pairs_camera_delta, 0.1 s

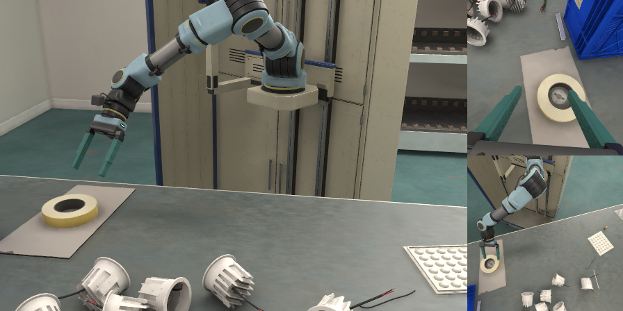R -360 31 1212, -34 90 -28, -87 -18 46, 80. Camera 1370, 0 -93 -37

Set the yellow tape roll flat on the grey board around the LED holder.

position x=+0 y=-2 z=+0 rotation rx=+0.1 ry=+0.0 rz=-0.1
